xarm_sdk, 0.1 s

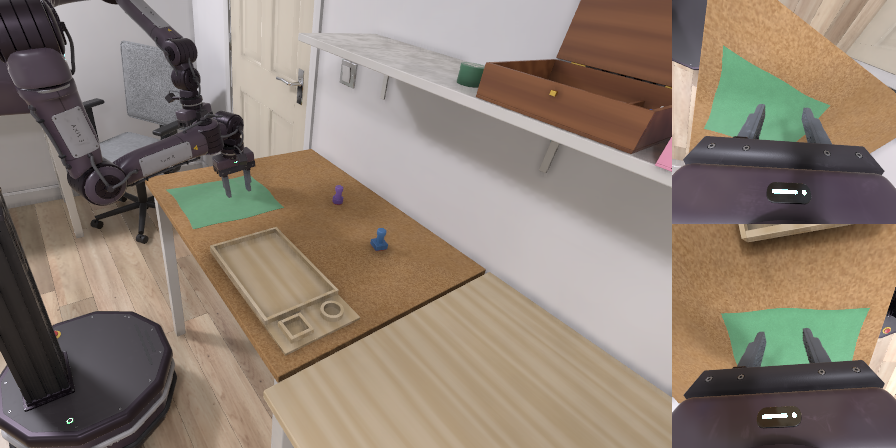R 502 -114 96, 13 0 -99, -99 1 -13, 53. L 487 135 150, 13 -10 -99, 91 42 8, 53. Base. Camera 51 -1122 709, 54 64 -54, 80 -58 11
right.set_servo_cartesian([502.0, -113.7, 95.6, -172.8, 0.0, -90.3])
right.set_gripper_position(409)
left.set_servo_cartesian([486.8, 135.4, 149.8, 175.6, 8.4, 114.1])
left.set_gripper_position(410)
base.move(0.0, 0.0, 0.0)

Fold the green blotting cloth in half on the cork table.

right.set_servo_cartesian([502.1, -113.6, 92.0, -172.8, 0.0, -90.4])
right.set_gripper_position(363)
left.set_servo_cartesian([492.5, 126.1, 127.0, 174.4, 5.5, 105.9])
left.set_gripper_position(364)
